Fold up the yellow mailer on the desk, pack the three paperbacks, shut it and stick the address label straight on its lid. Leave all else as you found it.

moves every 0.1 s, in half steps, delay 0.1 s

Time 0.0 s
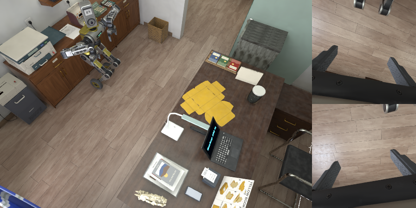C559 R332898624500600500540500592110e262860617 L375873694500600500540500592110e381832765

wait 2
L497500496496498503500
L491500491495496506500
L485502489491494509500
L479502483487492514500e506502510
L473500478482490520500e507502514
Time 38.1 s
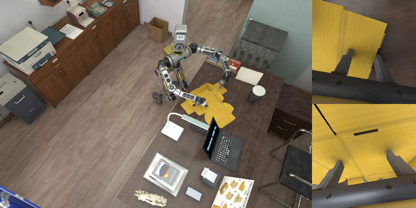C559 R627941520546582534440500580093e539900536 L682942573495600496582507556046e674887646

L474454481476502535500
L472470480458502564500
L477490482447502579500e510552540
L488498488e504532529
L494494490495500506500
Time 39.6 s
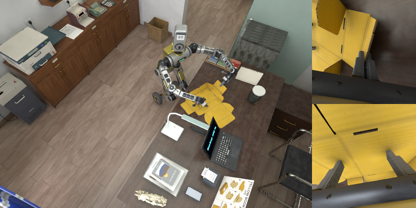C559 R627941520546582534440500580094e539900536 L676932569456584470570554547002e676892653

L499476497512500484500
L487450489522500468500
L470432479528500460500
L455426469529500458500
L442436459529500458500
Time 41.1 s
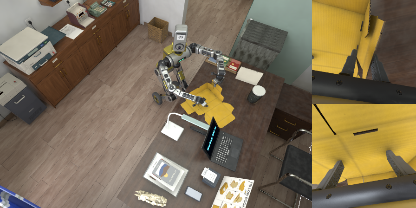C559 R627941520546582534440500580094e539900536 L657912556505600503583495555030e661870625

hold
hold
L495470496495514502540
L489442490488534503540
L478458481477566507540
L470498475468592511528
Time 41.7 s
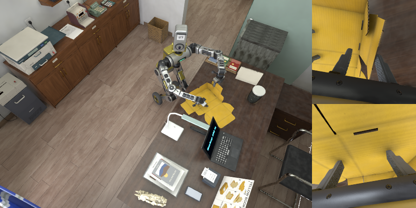C559 R627941520546582534440500580094e539900536 L656906555504600498589498546066e661868626

L466518473463604513500e532538535
L464518474461606512500e525540526
L460516477461608512500e517544515
L461520479464604511500
L459534478467588509500
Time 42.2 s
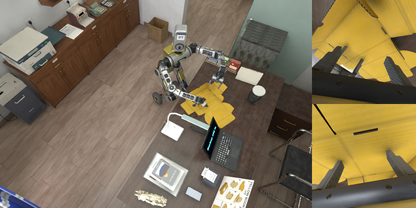C559 R627941520546582534440500580094e539900536 L646908548478594473589508455094e667877632

L457556475474568508500
L454582471487540505500
R500494500 L454604471495514502500
R500454500 L463612476e488548488
R499408502500502500460 L478602485
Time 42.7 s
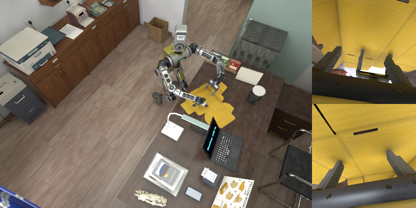C559 R627940520546582534440500580094e539900536 L635925541458587473555500417094e664891627

R490396506501510503460 L490568493
R475418510501522507460 L496536498
R456456517501540512460 L500516500
R439488526502556514460e407492477 L500512500
R425508533505566518479e400492483 L502516501
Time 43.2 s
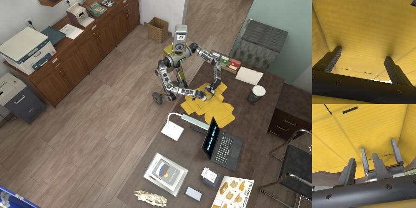C559 R622920522547584526454497589021e531891532 L631941539458586472555500417094e663898626

R417510535506574520500e407484491 L502524501
R410510539507580523500 L502526501
R408512540507582523500 L502528501
R408514540506582525500
R406512539506582525500
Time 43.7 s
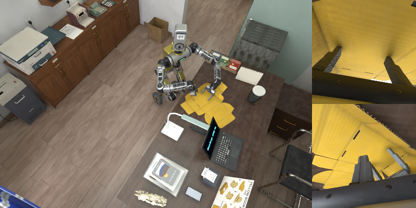C559 R600922532540592499522492597000e508888530 L632941539457586471555500417094e663898626

R405510541506584525500
R403510540504584524500e480476504
R425508533504564520500
R462504515504532511500
hold
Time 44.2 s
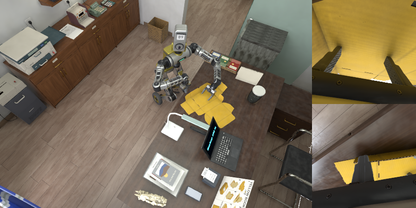C559 R576924543514597483581499559000e500883531 L632941539457586471555500417094e663899626

hold
hold
hold
hold
R504502497
hold
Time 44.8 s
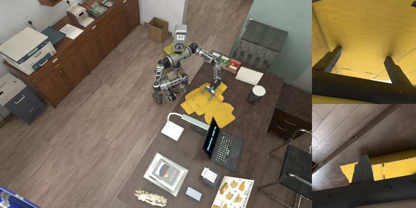C559 R574924543512598483583500556000e500883531 L632941539457586471555500417094e663899626

R504504497
hold
hold
R509534486496500498500
R515566474493500497500
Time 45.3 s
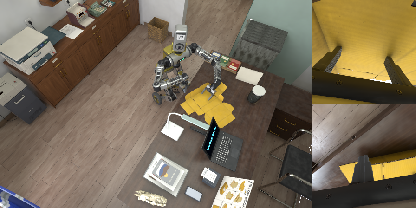C559 R575925543512598483583500556000e501883531 L632941539457586471555500417094e663899626

R518566467495500497500
R521542466497500496500
R524514465
R527492462498500499500
R543476461
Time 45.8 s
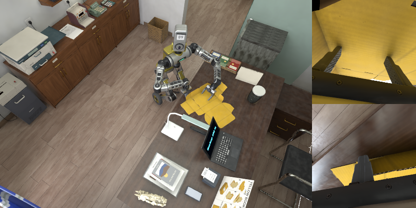C559 R580936534514597480583500556000e502889531 L632941539457586471555500417094e663899626

R558472466
R570476483
R576484503
R572492526e573490504
R561502545e565494507
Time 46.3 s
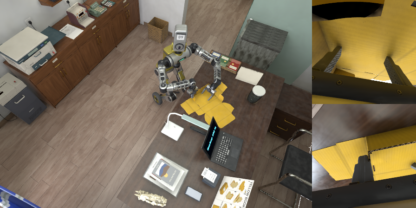C559 R596930531514597479583500556000e516886530 L632941539457586471555500417094e663899626

R544514561e552500507
R525516563500500500540e539504507
R511470536501500498540e520480505
R504424497501500498536
R496428443501500498500
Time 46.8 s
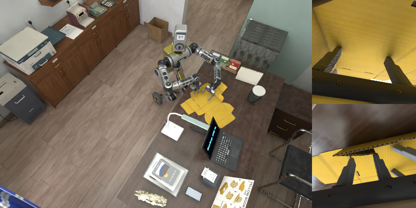C559 R604926543515597478583500556045e529884532 L632941539457586471555500417094e663899626

R495468400500500496500
R494496373499500493500
R496506369497500492500
R501524374497500492500
R507544379497500492500
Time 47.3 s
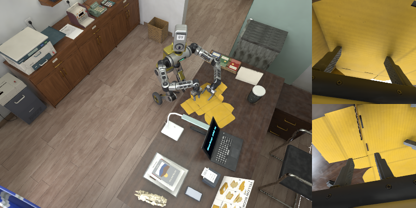C559 R603920515520595478583496556045e522882531 L632941539457586471555500417094e663899626

R515564385497500492500e513528500
R519570396497500492500e521526503
R513548435
R505520476
hold
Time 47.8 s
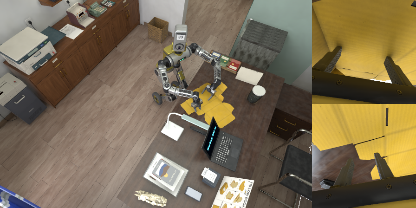C559 R606933492525594477583492556045e525888531 L632941539457586471555500417094e663899626

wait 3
R501504498
hold
R503504499
R503504499
hold
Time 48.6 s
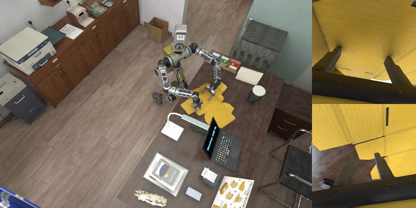C559 R606933492525594476583492556045e525888531 L632941539457586471555500417094e663899626

hold
R504536495
R509566495
R516556503
R520520510
R518508509
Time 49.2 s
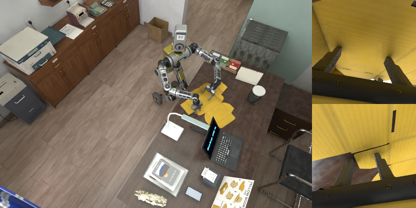C559 R607941492525594476583492556045e527892531 L632941539457586471555500417094e663899626

hold
R511498505501500498500 L500528500
R511486505
R514472507
R519462511
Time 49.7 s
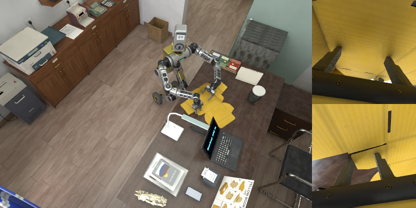C559 R608940492524594475583494555046e528892532 L632941539458586471556500417094e663899626

R529454518
R541448526
R552454534
R560468537
R560484537e549480517
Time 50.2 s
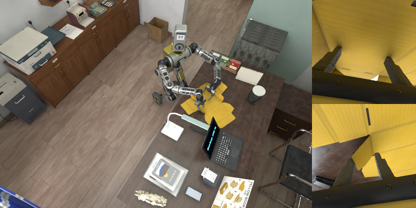C559 R615928497524594475583493555046e534886533 L632941539458586471556500417094e663899626

R558496537
R557512534
R555526533
R550538530
R543546527
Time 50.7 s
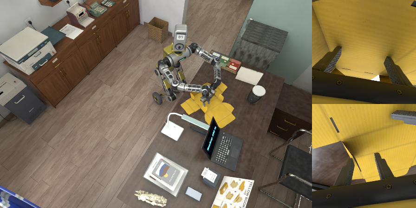C559 R630928506525594475583493555045e547885538 L632941539458586471556500417094e663899626

R532554517
R521546512
R511490505
R501426498
R480406490504500502500
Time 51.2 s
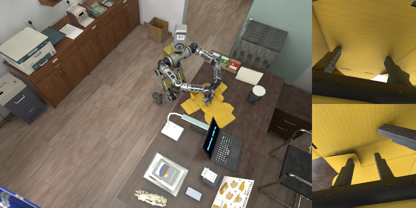C559 R637936511525594476583493555045e554889542 L632941539458586471556500417094e663899626

R456426486507500503500e468458483
R427460476510500507500e443474471
R402482469514500509500
R388496464515500510500
R388498466515498510500
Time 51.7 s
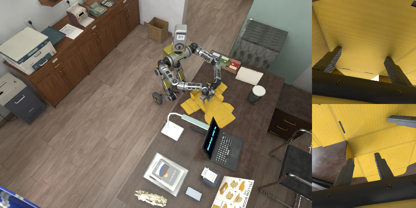C559 R622919507521596482583492555045e543881536 L632941539458586471556500417094e663899626

R389508471516498512500
R391518477516498512500
R394538485515498511500e420516486
R399556494515498510500e418524490
R402568500517500510500e425530495
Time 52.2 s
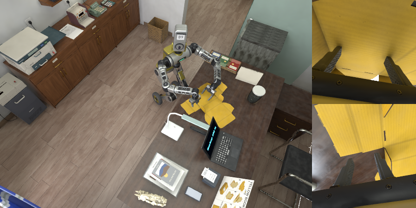C559 R593922501513599495583492555045e521883530 L632941539458586471556500417094e663899626

R411566502515500510500e434526499
R444544502510500507500e460516501
Re486508502
hold
hold
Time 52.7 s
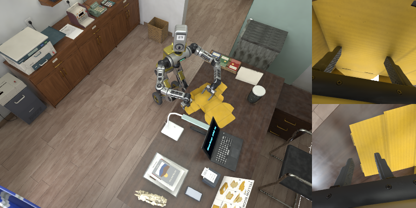C559 R575934502507600505583492555045e507889530 L632941539458586471556500417094e663899626

R506538496
R512566497
R518554504
R522518510
R517498510
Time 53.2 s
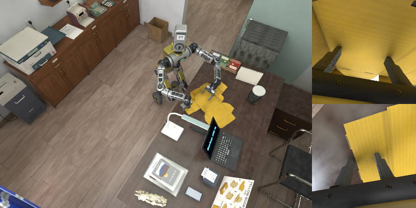C559 R577942502506600505584492554046e509893530 L632941539458586471556500417094e663899626

R507490503
R497496496501498498500
R491510491
R499516497
R514508507
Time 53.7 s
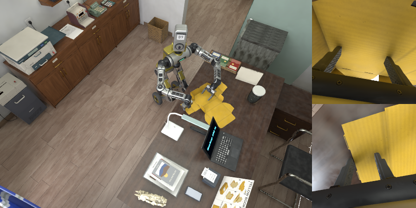C559 R577942502506600504583493555045e509893530 L632941539458586471556500417094e663899626

R521496512
R519482511504498497500
R524462516513496482500
R531456519524496463500e478498500
R531470519544498437500e450524507
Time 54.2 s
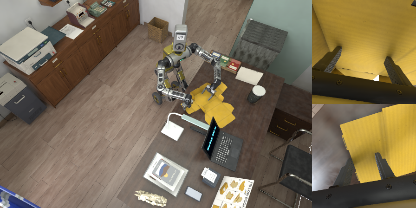C559 R579938503509599506583489555047e509892530 L632941539458586472556500417094e663899626

R527488517553498421500e441546512
R519496511e467536509
R513494504504500491460
R510494503495500506460
R508500502498500504462
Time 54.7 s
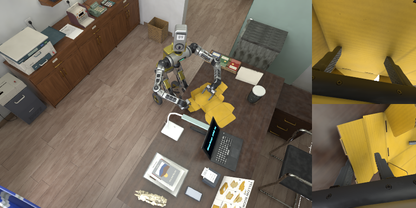C559 R583933506545584531569445547038e501897532 L632941540458586472556500417094e663899626

hold
hold
hold
R501506498497500505500
R508482502489500519500
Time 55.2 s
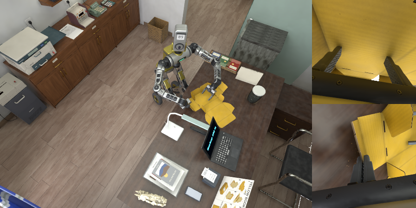C559 R584932506545584530569446547002e501897531 L632941540458586472556500417094e663899626

R520456510480500533500
R536432522475500539500
R551428533474498541500
R566436543474498541500
R572454548476500537500
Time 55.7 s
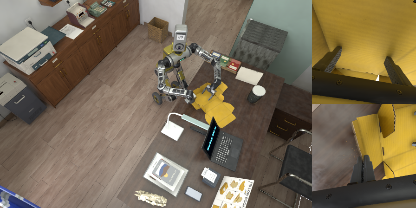C559 R590920510520597513581476554002e515885530 L632941540458586472556500417094e663898626

R566476543482500529500e596454526
R551494533487500518500
R531506519494500508500
R515510510499498502528
R507512503
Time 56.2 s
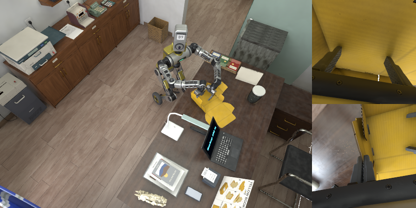C559 R603911519495600497583506555002e538874535 L632941540458586472556500417094e663899626

hold
R502502496
R502496496501500498540
R504470491498492499540e501472507
R510448485496478500540e513454515
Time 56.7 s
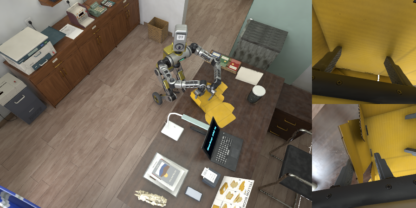C559 R604912520495600497583505556060e538875535 L632941540458586472556500417094e663899626

R518474471493446501533e520472514
R527520457489416504500e521504508
R532546447485402504500e514518502
R536548448486400502500
R536550448486400502500
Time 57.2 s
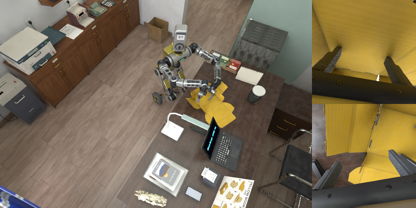C559 R609910512498599487541512590103e542871538 L632941540458586472556500417094e663898626

R536550448485398504500
R538550449483398503500
R536546453486406502500
R522530468491440500500
hold
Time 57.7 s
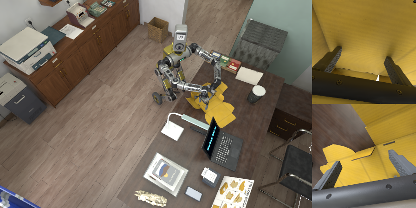C559 R618922499512597479454524586103e546878538 L632941540458586472556500417094e663899626

R502504496498496499500
hold
R501512498
R504552502502502501500
R504588506
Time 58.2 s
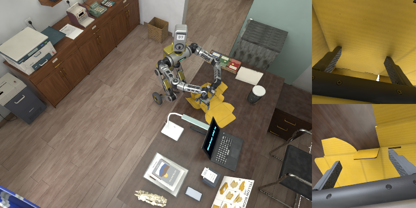C559 R619924498514596478446526580103e546880538 L632941540458586472556500417094e663899626

R497570516500502500500
R487524523500502500500
R483486525505500503500
R480474528512500508500
R478468536518500513500e504474502
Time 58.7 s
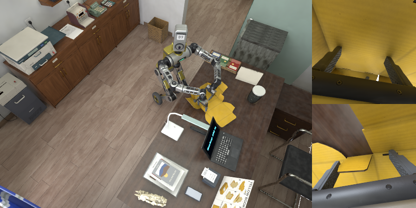C559 R618934502514597478447526581104e542885536 L632941540458586472555500417094e663898626

R474464541525500517500
R472466544531498519500
R471472546533498523500
R473478547535500524500
R472486544533500523500
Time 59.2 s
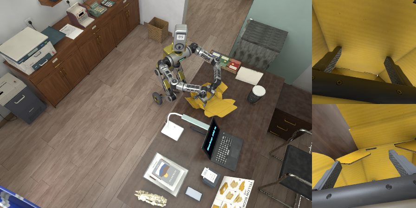C559 R611924511501600498445503584104e544879537 L632941540458586472555500416094e663898626

R471498542529500518500
R475510539520498514500
R480528528502500501500
R489542515483500490484
R497548501475500483500e441514476
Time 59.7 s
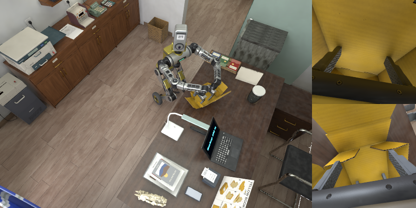C559 R606921521492599512446486583103e543879537 L632941540458586472555500416094e663898626

R506548492478500485460
R504544495488498492468
hold
hold
L499522497
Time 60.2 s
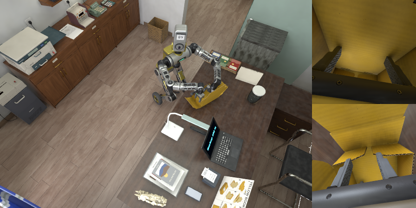C559 R606925520504600493445508583053e533881533 L632941540458586472555500416094e663899626

L499480497
L499430497
L501386498e504438495
L509384504501496498471
L532408517507478499500
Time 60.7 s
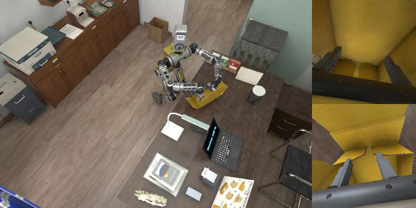C559 R606925520504600493445508583052e533880533 L631928540458587472555500417094e663892625

L555434533514454498500
L574448544519440498500
L580456550520438496500
L582460550520436496500e521462548
L584464551520436496500e517460548
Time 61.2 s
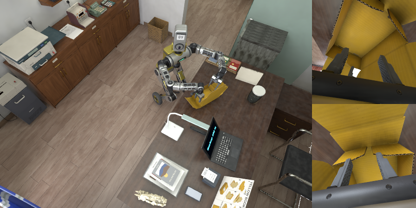C559 R606925520504600493445508583052e533880533 L646909549473591469583506445065e669881634

L591476555521432497500e513466542
L598492558521430497500e512478539
L607506560524426496500e510484536
L610516562524424496500
L611522564524422496500
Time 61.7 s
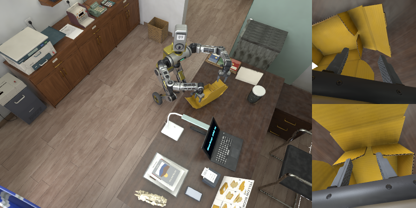C559 R606925520504600493445508583052e533880533 L671903565494597476599508507065e673873646

L606522562522426495500
L570516540515452496500
L527508513
L504504500503498499500
L500502496
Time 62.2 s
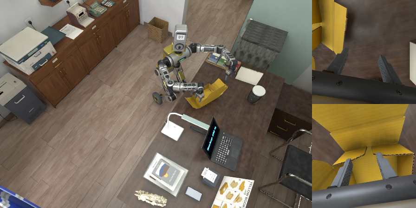C559 R606925520504600493445508583052e533880533 L691907577506599491584500555065e674873649

L500502496
hold
hold
hold
L502504496
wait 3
R498528499496502498488
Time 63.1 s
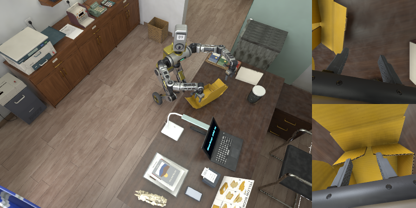C559 R606925520504600493445508583052e533880533 L691907577506599492584500555065e673873649

R498530499490504493500
R497524501494502495500
hold
hold
L518542486473500483500
